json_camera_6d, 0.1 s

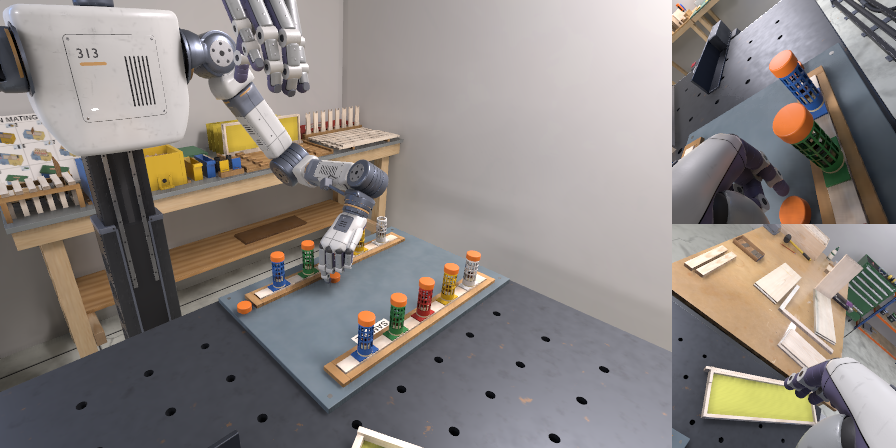R -77 -163 439, -1 90 43, 65 33 -69, 96, tips 15 -12 123, 21 106 124, 4 106 125, -13 107 122, -28 104 102. L -3 109 897, -1 91 42, 57 -34 75, 22, tips 15 -20 124, 15 -72 125, 6 -44 74, -10 -40 66, -21 -39 59. Base. Camera 1378, 1 -90 -43
{"right": {"position": [-0.077, -0.163, 0.439], "rotation": [0.762, -0.272, 0.588, 0.648, 0.331, -0.686], "gripper": 0.096, "thumb": [0.015, -0.012, 0.123], "index": [0.021, 0.106, 0.124], "middle": [0.004, 0.106, 0.125], "ring": [-0.013, 0.107, 0.122], "little": [-0.028, 0.104, 0.102]}, "left": {"position": [-0.003, 0.109, 0.897], "rotation": [-0.823, -0.248, 0.511, 0.568, -0.344, 0.748], "gripper": 0.022, "thumb": [0.015, -0.020, 0.124], "index": [0.015, -0.072, 0.125], "middle": [0.006, -0.044, 0.074], "ring": [-0.010, -0.040, 0.066], "little": [-0.021, -0.039, 0.059]}, "base": [0.000, 0.000, 0.000]}

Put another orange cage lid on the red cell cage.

{"right": {"position": [-0.077, -0.164, 0.439], "rotation": [0.762, -0.272, 0.588, 0.648, 0.331, -0.686], "gripper": 0.096, "thumb": [0.015, -0.012, 0.123], "index": [0.021, 0.106, 0.124], "middle": [0.004, 0.106, 0.125], "ring": [-0.013, 0.107, 0.122], "little": [-0.028, 0.104, 0.102]}, "left": {"position": [-0.003, 0.114, 0.899], "rotation": [-0.823, -0.242, 0.514, 0.568, -0.349, 0.745], "gripper": 0.018, "thumb": [0.015, -0.023, 0.124], "index": [0.015, -0.067, 0.125], "middle": [0.006, -0.044, 0.074], "ring": [-0.010, -0.040, 0.065], "little": [-0.021, -0.040, 0.060]}, "base": [0.000, 0.000, 0.000]}
